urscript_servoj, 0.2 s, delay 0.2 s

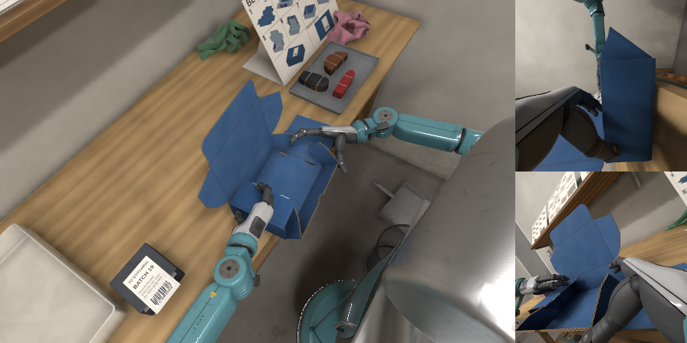R joints -15 50 8 112 132 -41 -13, 403 -245 913, 1 97 -25, 99 3 13, 96, tips 14 -37 106, 21 129 107, 4 131 108. L joints 84 38 -101 120 -6 -21 30, 472 -35 927, 70 -39 -60, 23 91 -33, 68, tips 15 -5 124, 21 -89 125, 4 -88 125. Torso joints 262. Base. Camera 229 172 1628, 35 -36 -87, -81 -58 -8
servoj([-0.2622, 0.8670, 0.1440, 1.9489, 2.3046, -0.7215, -0.2237]) # right
rq_move(0) # right
set_thumb([0.014, -0.037, 0.106]) # right
set_index([0.021, 0.129, 0.107]) # right
set_middle([0.004, 0.131, 0.108]) # right
servoj([1.4603, 0.6714, -1.7670, 2.0973, -0.1022, -0.3612, 0.5211]) # left
rq_move(74) # left
set_thumb([0.015, -0.005, 0.124]) # left
set_index([0.021, -0.089, 0.125]) # left
set_middle([0.004, -0.088, 0.125]) # left
set_torso([0.262])
set_base([0.000, 0.000, 0.0000])

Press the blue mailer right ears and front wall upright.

servoj([-0.3326, 0.8853, 0.1997, 1.9819, 2.3430, -0.7211, -0.2413]) # right
set_thumb([0.015, -0.036, 0.106]) # right
set_index([0.021, 0.117, 0.117]) # right
set_middle([0.004, 0.118, 0.119]) # right
servoj([1.4581, 0.6696, -1.7686, 2.0946, -0.1035, -0.3602, 0.5203]) # left
rq_move(85) # left
set_thumb([0.016, -0.008, 0.124]) # left
set_index([0.021, -0.086, 0.126]) # left
set_base([0.000, 0.000, -0.0002])
